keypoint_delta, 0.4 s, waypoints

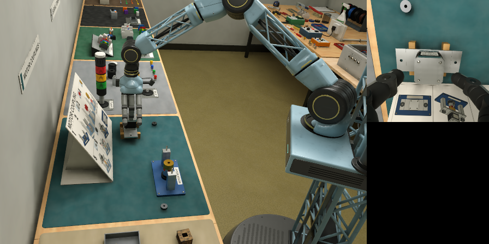R -156 806 1290, 0 100 -1, 18 -1 -98, 79, tips 0 -52 176, 30 125 157, 0 50 178, -30 125 157. Camera 930, 6 55 83, 99 -10 0

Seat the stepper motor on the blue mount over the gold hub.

R500529498504500471494500529t500516500i500499501m500484500r500499501
